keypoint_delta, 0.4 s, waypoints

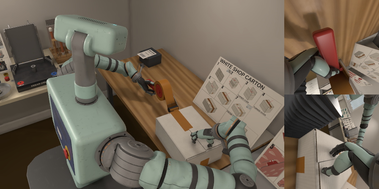R 256 870 725, 8 97 25, -91 -2 41, 49, tips 12 10 104, 18 71 105, 3 72 105. L 79 888 1128, 84 -19 -51, -10 -98 20, 15, tips 13 -22 104, 19 -50 105, 0 -51 104. Base. Camera 997, 0 64 77, 100 0 0

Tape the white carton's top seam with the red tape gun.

R502503500503501500494500503t501497500i499500500m500499500 L503501495500514498498485504t504463481i498522489m505516492 B500500500
